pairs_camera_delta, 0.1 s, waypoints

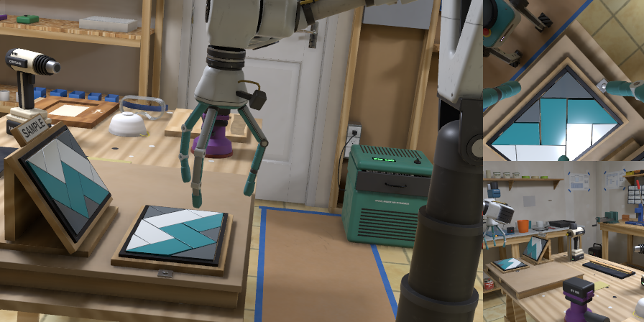R -50 45 1101, -12 94 31, -97 -4 -25, 111, tips 0 -62 199, 53 31 199, -54 31 199. Base. Camera 534, 9 -96 -28

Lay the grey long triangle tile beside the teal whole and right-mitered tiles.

position x=+36 y=-47 z=+14 rotation rx=-1.4 ry=+0.4 rz=-2.0 grip=+1 thumb thumb_x=+0 thumb_y=+0 thumb_z=+0 index index_x=+0 index_y=+0 index_z=+0 middle middle_x=-1 middle_y=+1 middle_z=+0 | base forward=+0 left=+0 turn_left=+0.0
